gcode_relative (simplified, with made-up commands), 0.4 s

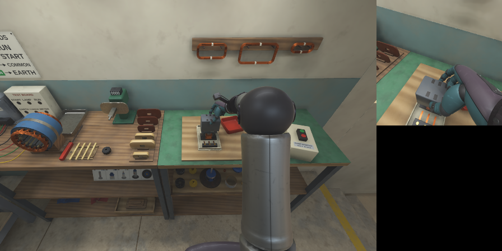R 683 80 159, -3 43 -90, 100 7 0, 33, tips 15 14 124, 15 79 125, 6 45 63, -10 42 56, -22 41 51. Camera 25 159 730, 72 4 -69, 6 -100 0

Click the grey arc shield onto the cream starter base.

G91 G1 X4.6 Y0.0 Z-38.6 A0.3 B2.5 C0.0 S17.8
